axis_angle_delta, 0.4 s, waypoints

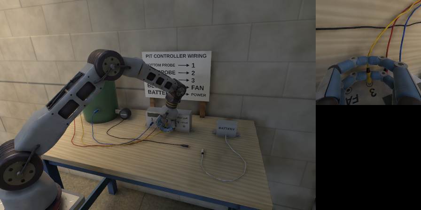R 864 -301 31, -1 29 -96, 4 96 29, 0, tips 19 -7 130, 18 6 131, -18 11 129, -18 -10 129. Base. Camera -7 -601 556, 87 33 -38, 33 -94 -6

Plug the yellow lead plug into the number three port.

position: 1.1 0.0 0.0; rotation: -0.26 -0.78 -0.58 0.2; thumb: 0.0 1.5 -1.2; index: 0.0 -2.5 -2.0; middle: 0.0 -2.3 -1.6; ring: 0.0 2.3 -1.5
base: 0.0 0.0 0.0
